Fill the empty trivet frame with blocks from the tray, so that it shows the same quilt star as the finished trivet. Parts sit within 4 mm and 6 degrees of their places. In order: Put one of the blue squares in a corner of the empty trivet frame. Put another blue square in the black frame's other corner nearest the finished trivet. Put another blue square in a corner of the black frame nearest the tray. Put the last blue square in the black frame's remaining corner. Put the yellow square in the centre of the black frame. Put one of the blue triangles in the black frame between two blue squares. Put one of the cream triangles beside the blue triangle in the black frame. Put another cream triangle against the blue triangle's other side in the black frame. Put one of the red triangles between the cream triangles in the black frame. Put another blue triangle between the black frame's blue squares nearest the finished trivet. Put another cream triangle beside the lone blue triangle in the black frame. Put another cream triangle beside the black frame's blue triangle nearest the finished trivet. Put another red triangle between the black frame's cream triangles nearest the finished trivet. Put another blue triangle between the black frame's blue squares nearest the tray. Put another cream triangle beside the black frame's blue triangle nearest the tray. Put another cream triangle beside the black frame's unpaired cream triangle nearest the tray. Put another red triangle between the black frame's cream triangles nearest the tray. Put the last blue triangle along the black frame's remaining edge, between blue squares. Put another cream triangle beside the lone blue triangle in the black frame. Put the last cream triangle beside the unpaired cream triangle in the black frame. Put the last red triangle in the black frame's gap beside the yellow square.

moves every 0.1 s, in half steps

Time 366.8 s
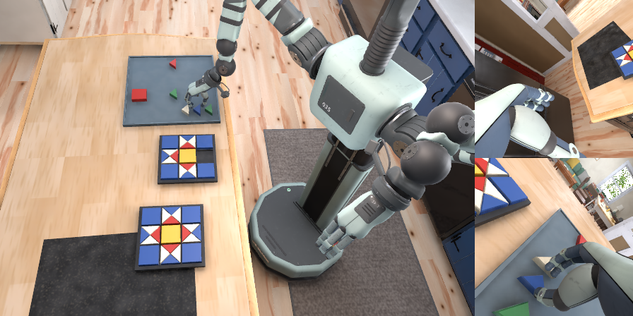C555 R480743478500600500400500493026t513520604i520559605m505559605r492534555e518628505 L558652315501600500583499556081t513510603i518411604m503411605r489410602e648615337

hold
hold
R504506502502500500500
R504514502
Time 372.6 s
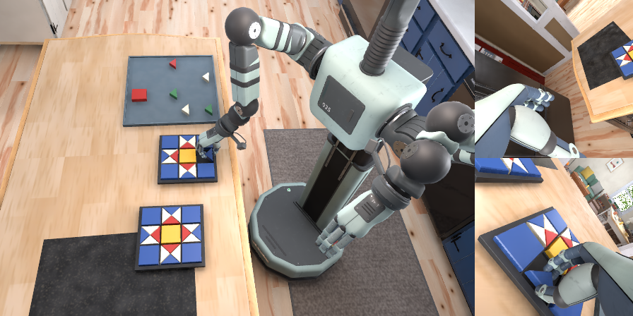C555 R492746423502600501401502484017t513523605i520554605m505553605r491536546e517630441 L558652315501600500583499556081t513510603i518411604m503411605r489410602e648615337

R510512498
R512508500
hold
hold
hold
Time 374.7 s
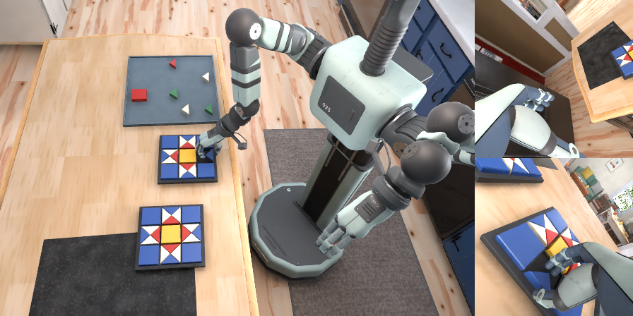C555 R493745424502600501401502484031t513518605i520561606m505561606r492534555e517630440 L558652315501600500583499556081t513510603i518411604m503411605r489410602e648615337

R504480506
R498484514
R491492532
R480496555
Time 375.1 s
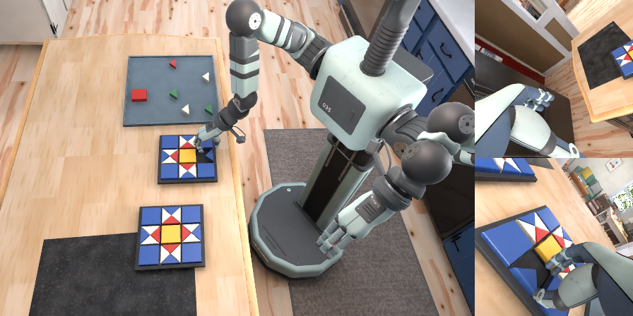C555 R491742429502600501401502484031t513518605i520561606m505561606r492534555e517627446 L558652315501600500583499556081t513510603i518411604m503411605r489410602e648615337

R471500573500502502500
R463500589
R461502595498502502500
R459500599
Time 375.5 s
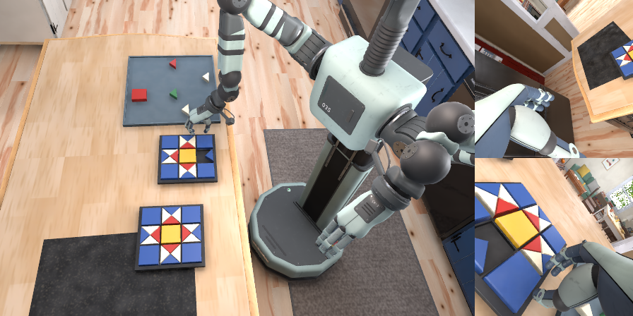C555 R482742448501600500401501486031t513518605i520561606m505561606r492534555e511626468 L558652315501600500583499556081t513510603i518411604m503411605r489410602e648615337

R459500597500502502500
R459498597
R461500591
R465502581500500502500
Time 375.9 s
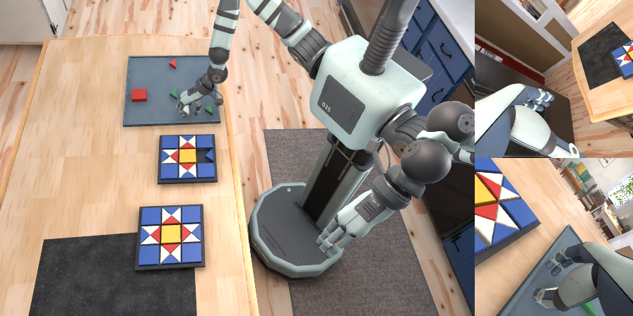C555 R473742468501600500401501486031t513518605i520561606m505561606r492534555e513627493 L558651315501600500583499556081t513510603i518411604m503411605r489410602e648615337

R472504567
R484504545
R493504524
R500504510
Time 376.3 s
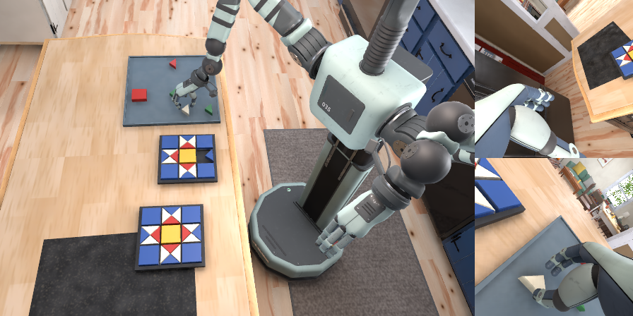C555 R469743476500600500401500486031t513518605i520561606m505561606r492534555e516629501 L558651315501600500583499556081t513510603i518411604m503411605r489410602e648615337

R502502502
hold
hold
hold
R506506502500502500500e488520502
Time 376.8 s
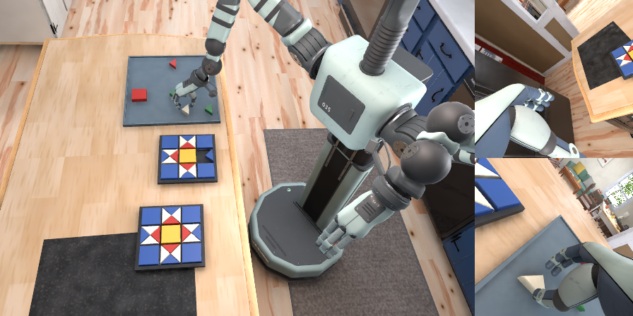C555 R469743476500600500401500486031t513518605i520561606m505561606r492534555e516629501 L558652315501600500583499556081t513510603i518411604m503411605r489410602e648615337

R506514502500504502500e484526503
R506518502e482528501
R504518500e482528499
R504516498
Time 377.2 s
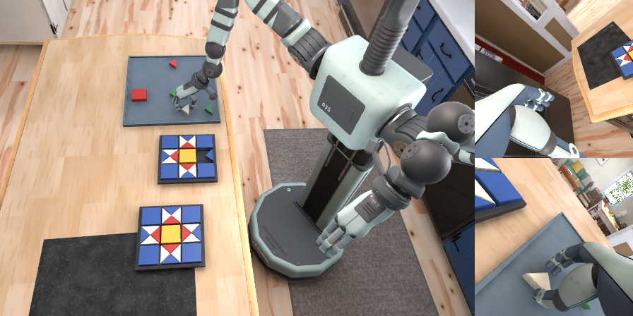C555 R469747477500600500401500488031t513518605i520561606m505561606r492534555e514632502 L558652315501600500583499556081t513510603i518411604m503411605r489410602e648615337

R506514500
hold
R504502500
hold
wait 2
